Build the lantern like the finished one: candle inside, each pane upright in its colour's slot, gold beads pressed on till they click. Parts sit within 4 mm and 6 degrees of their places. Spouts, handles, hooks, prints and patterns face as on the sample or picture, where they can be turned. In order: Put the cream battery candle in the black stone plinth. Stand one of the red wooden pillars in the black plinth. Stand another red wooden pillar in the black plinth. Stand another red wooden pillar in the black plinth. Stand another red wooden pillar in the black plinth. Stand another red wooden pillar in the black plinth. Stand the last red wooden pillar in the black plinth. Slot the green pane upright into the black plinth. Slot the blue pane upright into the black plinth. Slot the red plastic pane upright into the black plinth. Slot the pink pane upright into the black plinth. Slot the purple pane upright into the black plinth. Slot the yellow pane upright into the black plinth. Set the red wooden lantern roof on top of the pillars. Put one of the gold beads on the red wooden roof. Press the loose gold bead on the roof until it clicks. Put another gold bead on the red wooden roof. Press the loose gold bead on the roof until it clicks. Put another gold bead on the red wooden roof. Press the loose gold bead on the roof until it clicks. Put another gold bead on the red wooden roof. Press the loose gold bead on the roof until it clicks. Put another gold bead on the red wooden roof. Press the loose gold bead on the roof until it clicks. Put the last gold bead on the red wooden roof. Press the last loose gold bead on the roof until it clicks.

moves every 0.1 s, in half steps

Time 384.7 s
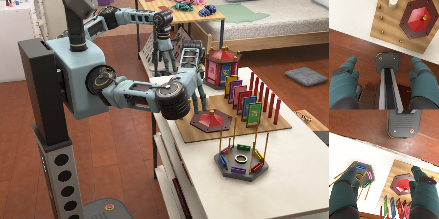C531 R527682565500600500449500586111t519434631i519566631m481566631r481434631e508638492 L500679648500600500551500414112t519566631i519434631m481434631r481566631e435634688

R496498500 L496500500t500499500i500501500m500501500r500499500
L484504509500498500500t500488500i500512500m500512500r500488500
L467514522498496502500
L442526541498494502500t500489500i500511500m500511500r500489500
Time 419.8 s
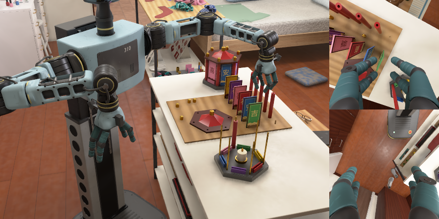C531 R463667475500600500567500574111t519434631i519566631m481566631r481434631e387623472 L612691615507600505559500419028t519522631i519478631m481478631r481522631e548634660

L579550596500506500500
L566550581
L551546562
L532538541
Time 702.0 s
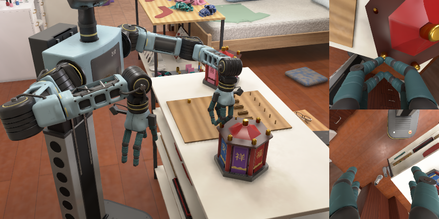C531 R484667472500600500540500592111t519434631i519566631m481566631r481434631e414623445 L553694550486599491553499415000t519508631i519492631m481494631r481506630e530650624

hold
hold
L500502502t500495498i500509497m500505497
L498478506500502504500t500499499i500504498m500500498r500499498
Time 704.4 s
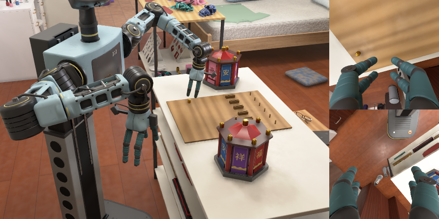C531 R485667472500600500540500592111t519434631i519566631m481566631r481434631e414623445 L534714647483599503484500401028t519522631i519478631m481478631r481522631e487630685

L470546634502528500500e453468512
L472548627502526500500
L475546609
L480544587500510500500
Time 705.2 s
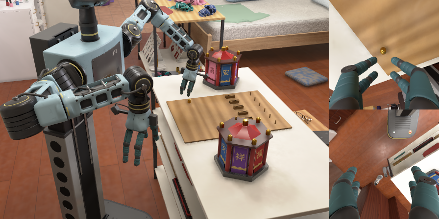C531 R485667472500600500540500592111t519434631i519566631m481566631r481434631e414622445 L529727672483598505470500405028t519522631i519478631m481478631r481522631e480625687

hold
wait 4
L498500498
L498498496
hold
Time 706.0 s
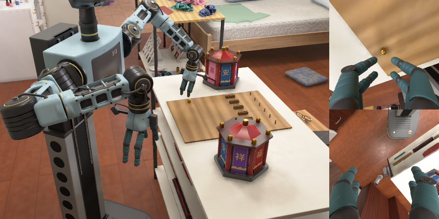C531 R485667472500600500540500592111t519434631i519566631m481566631r481434631e414622445 L529727672483598505470500405028t519522631i519478631m481478631r481522631e480625687

hold
hold
L496522504
L494544506
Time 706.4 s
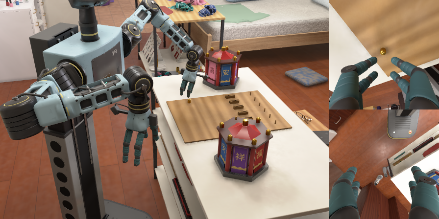C531 R485667472500600500540500592111t519434631i519566631m481566631r481434631e414622445 L529728672483598505470500405028t519522631i519478631m481478631r481522631e481626687

L494558506500502500500
L496554504
L498540502
L498526500
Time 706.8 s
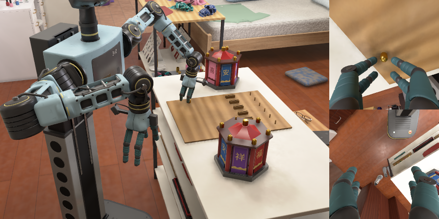C531 R485667472500600500540500592111t519434631i519566631m481566631r481434631e414622445 L528736673483598505470500405028t519522631i519478631m481478631r481522631e485629686

L498514500
hold
hold
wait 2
L500500500t500495500i500505500m500505500r500495500
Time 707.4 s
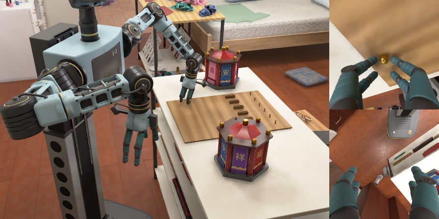C531 R485667472500600500540500592111t519434631i519566631m481566631r481434631e414622445 L528738673483598505469500405028t519522631i519478631m481478631r481522631e485630686

hold
Lt500495500r500495500
L498500500t500495500i500505500m500505500r500495500
Lt500495500i500505500m500505500r500495500
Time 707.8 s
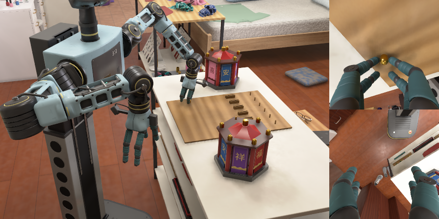C531 R485667472500600500540500592111t519434631i519566631m481566631r481434631e414622445 L529738673483598505469500405018t519517631i519483631m481483631r481517631e486630686

Lt500495500r500495500
Lt500501500i500499500m500505500r500495500
Lt500501500m500505500r500495500
Lr500495500
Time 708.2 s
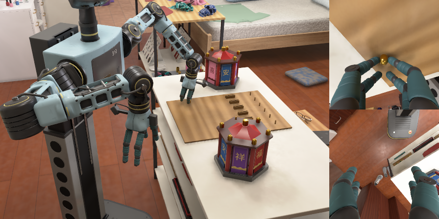C531 R485667472500600500540500592111t519434631i519566631m481566631r481434631e414622445 L528738673483598505469500405017t519516631i519483631m481489631r481511631e486630686

Lm500505500r500495500
Li500501500m500505500r500495500
Lm500505500r500495500
Lt500495498i500506498m500504498r500495498
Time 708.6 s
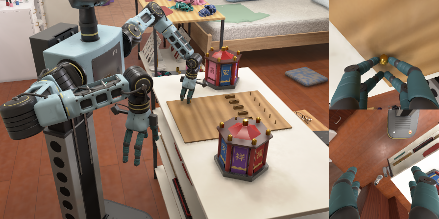C531 R485667472500600500540500592111t519434631i519566631m481566631r481434631e414622445 L528738673483598505469500405017t519516631i519483631m481493631r481507632e486630686

Lt500489496i500516494m500513493r500486493
Lt500483493i500524489m500521487r500478487
Lt500484493i500525488m500522487r500477486
hold
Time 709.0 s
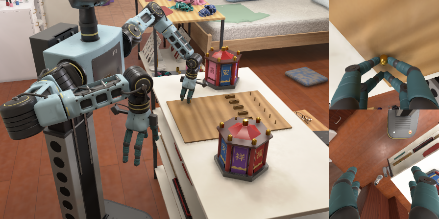C531 R485667472500600500540500592111t519434631i519566631m481566631r481434631e414622445 L528738673483598505469500405012t519513631i519485631m481494630r481505631e486630686

L500496500
L500476496
L503454488
L512432461500502500500
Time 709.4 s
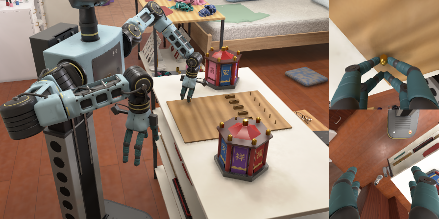C531 R485667473500600500540500592111t519434631i519566631m481566631r481434631e414622445 L529736672483598505469500405012t519513630i519485631m481495630r481505631e485629686

L523422435500504500500
L534422408502506500500
L541428392500506500500
L544436382500506500500
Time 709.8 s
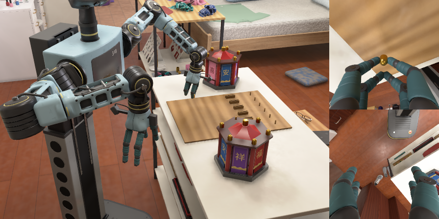C531 R485667472500600500540500592111t519434631i519566631m481566631r481434631e414622445 L534724660484598506467500406012t519513630i519485631m481495630r481505631e485628686

L546442378500506500500
L546444376500506500500
L546446376500506500500
L546446376500506500500
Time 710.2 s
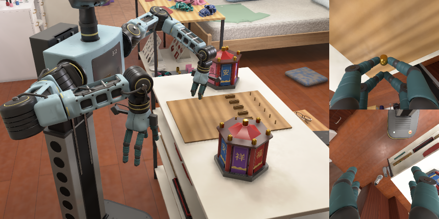C531 R485667472500600500540500592111t519434631i519566631m481566631r481434631e414622445 L540716643484598507464500407012t519513630i519485631m481495630r481505631e494635682

L546446376500506500500
L546446374500506500500
L546446374500506500500e585542426
L546446374498506500500
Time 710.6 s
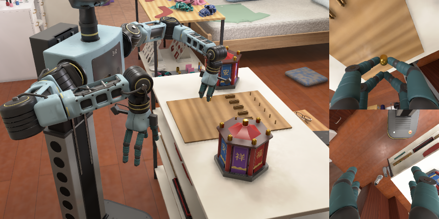C531 R485667472500600500540500592111t519434631i519566631m481566631r481434631e414622445 L549707621484598508461501408012t519513630i519485631m481495630r481505631e507644673

L546446376500506498500
L546446376500508498500
L546448376
L546448376500506498500
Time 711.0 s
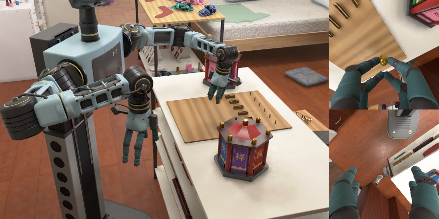C531 R485667472500600500540500592111t519434631i519566631m481566631r481434631e414623445 L557698601484598508457501409012t519513630i519485631m481495630r481505631e520648658

L544448374498506500500e560488379
L544450376498506500500e554472373
L542454380500506498500e544460374
L537464396e531458388
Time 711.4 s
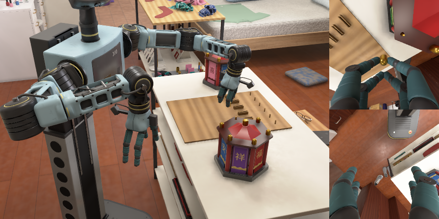C531 R485667472500600500540500592111t519434631i519566631m481566631r481434631e414623445 L565691581483598508455500411012t519513630i519485631m481495630r481505631e529645638

L530476416e520464407
L521492443498502498500e509480436
L512504467e504492460
L507508486e501504478
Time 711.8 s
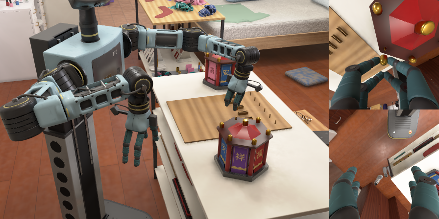C531 R485667472500600500540500592111t519434631i519566631m481566631r481434631e414623445 L569688570484598509453500411012t519513630i519485631m481495630r481505631e531641626

L504508496e500504490
L500506500
L498504502500500498500
hold
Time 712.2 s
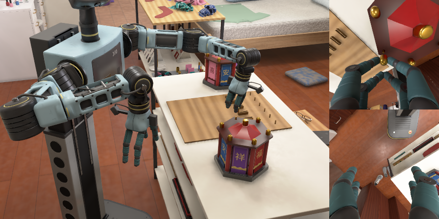C531 R485667472500600500540500592111t519434631i519566631m481566631r481434631e414623445 L570689569485598508453500412012t519513630i519485631m481495630r481505631e531641625

hold
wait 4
L498498504
hold
hold
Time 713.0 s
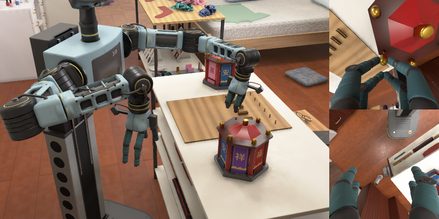C531 R485667472500600500540500592111t519434631i519566631m481566631r481434631e414623445 L570690569485599508453501412012t519513630i519485631m481495630r481505631e531641626

hold
L498500502
L498504502
L496508502
L496512502
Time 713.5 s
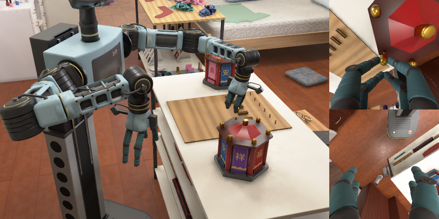C531 R485667472500600500540500592111t519434631i519566631m481566631r481434631e414623445 L570690569485599509453501412012t519513630i519485631m481495630r481505631e531641626

L496514502
L498514502
L498514502
L498514502
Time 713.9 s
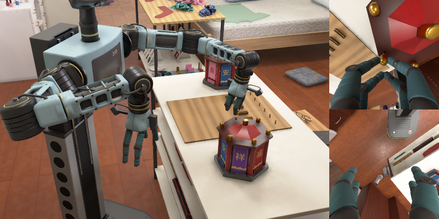C531 R485667472500600500540500592111t519434631i519566631m481566631r481434631e414623445 L569693569485599508453501412012t519513630i519485631m481495630r481505631e531642626

L498514502
L498514502
L498514502
L498516502
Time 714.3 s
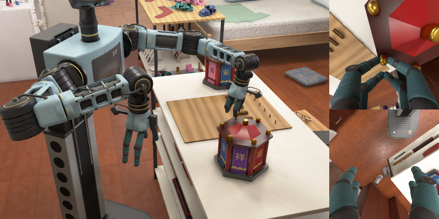C531 R485667472500600500540500592111t519434631i519566631m481566631r481434631e414623445 L569695569485599509453501412012t519513630i519485631m481495630r481505631e531643626

L498516502
L498514502
L498512502
hold
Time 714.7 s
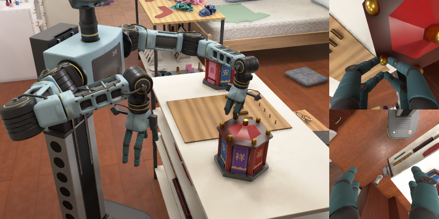C531 R485667472500600500540500592111t519434631i519566631m481566631r481434631e414623445 L569698569485599508453501412012t519513630i519485631m481495630r481505631e531644626

hold
hold
hold
L498498502t500492497i500515494m500512494r500487493
L498496502t500499500i500501500m500501500r500499500
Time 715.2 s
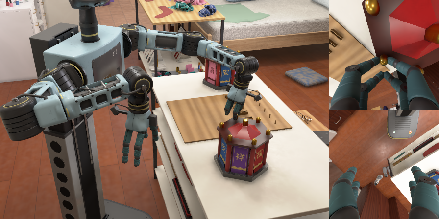C531 R485667472500600500540500592111t519434631i519566631m481566631r481434631e414623445 L569698569485599508453501412012t519513630i519485631m481494630r481505631e531645626

L498494502t500502500i500498500m500498500r500502500
L498490502t500504500i500496500m500496500r500504500
L498480502t500506500i500494500m500490500r500510500
L498472502t500507500i500494500m500490500r500511500
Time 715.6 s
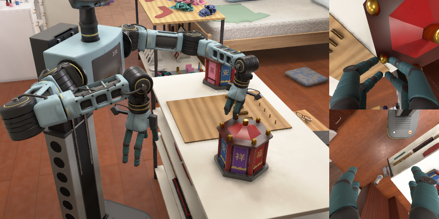C531 R485667472500600500540500592111t519434631i519566631m481566631r481434631e414623445 L569696569485599508453501412022t519518631i519480631m481488631r481511631e531644626

L498468502t500502500i500498500m500491500r500510500
L498470502i500502500m500495500
L498480502
L498488502
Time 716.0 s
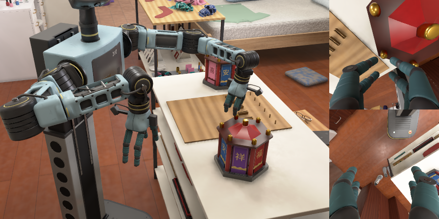C531 R485667472500600500540500592111t519434631i519566631m481566631r481434631e414623445 L569692569485599508453501412024t519519631i519480631m481482631r481519631e531642626

hold
hold
hold
L500500502t500496500i500505500m500504500r500495500
L500502504
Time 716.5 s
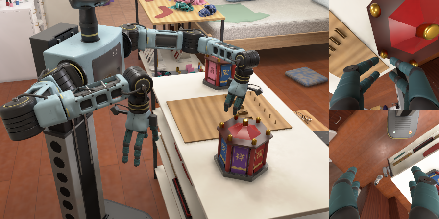C531 R485667472500600500540500592111t519434631i519566631m481566631r481434631e414623445 L569692569485599508453501412021t519519631i519481631m481482631r481518631e531642626

Lt500496500i500505500m500504500
L498504504t500496500i500505500m500504500r500495500
L498504502t500496500i500505500m500504500r500495500
L498504502t500496500i500505500m500504500r500495500
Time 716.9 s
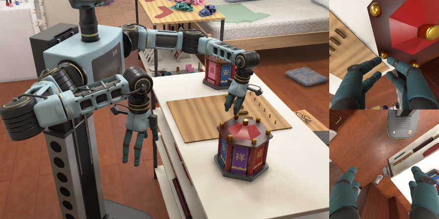C531 R485667472500600500540500592111t519434631i519566631m481566631r481434631e414623445 L570692570485599508453501412008t519513631i519488631m481487631r481512631e531642626

L498504502t500496500i500505500m500504500r500495500
L498506502t500496500i500505500m500504500r500495500
L498510502t500496500i500505500m500504500r500495500
L498516502t500496500i500504500m500504500r500496500
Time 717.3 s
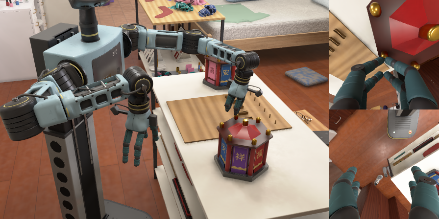C531 R485667472500600500540500592111t519434631i519566631m481566631r481434631e414623445 L570694570485599508453501412000t519508631i519493631m481491631r481507631e531643626

L498520502t500496500i500503500m500504500r500497500
L498522502t500495498i500509496m500508497r500491496
L498528502500500502500
L500530502m500507496
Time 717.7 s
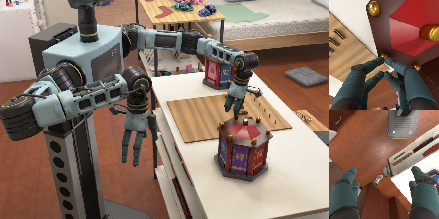C531 R484667472500600500540500592111t519434631i519566631m481566631r481434631e414623445 L570694569486599508454501411000t519508631i519493631m481493631r481505631e531643626

L500530502
hold
hold
L500506504r500493496
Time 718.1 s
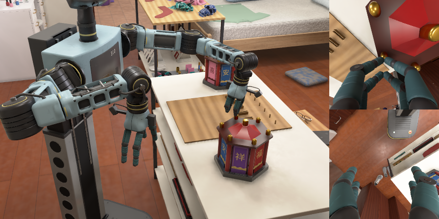C531 R484667472500600500540500592111t519434631i519566631m481566631r481434631e414623445 L569694569487599507454500411000t519508630i519492631m481493630r481505631e531643626

L498480504t500501499i500504498m500501498r500500498
L492444506t500510501i500492500m500490500r500511500
L478408511t500516501i500483501m500483501r500519501e501456518
L449390524t500516501i500482501m500484501r500518501e500438544
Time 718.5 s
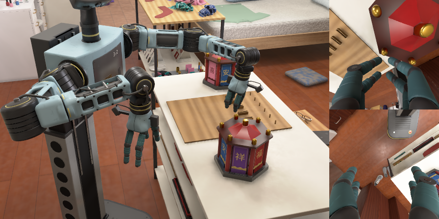C531 R485667472499600500540500592111t519434631i519566631m481566631r481434631e414623445 L569686570485599508453500411018t519519631i519484631m481483631r481516631e531641627

L424394538e491428564
L408410546t500504500e486434575
L404424549i500497500e480440575
L414440544m500499500e477452567
